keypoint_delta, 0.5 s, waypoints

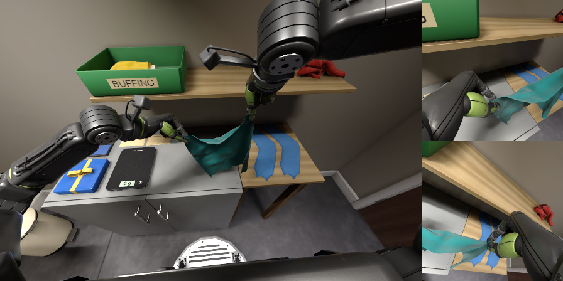R 109 241 312, 7 100 -1, 19 0 98, 0, tips 11 41 125, 17 52 126, 6 45 63, -10 43 56, -22 42 51. L -84 339 314, 65 76 -6, -6 -2 -100, 0, tips 15 -39 126, 16 -52 126, 6 -45 63, -10 -43 56, -22 -42 51. Base. Camera 1379, 0 74 67, 100 0 0

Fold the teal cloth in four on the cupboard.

R506522498452499505447499506t505514495i501486495m500500500r500500500l501499501 L478463485467526515465525515t501485495i502513495m500500500r500500500l500500500 B500500500
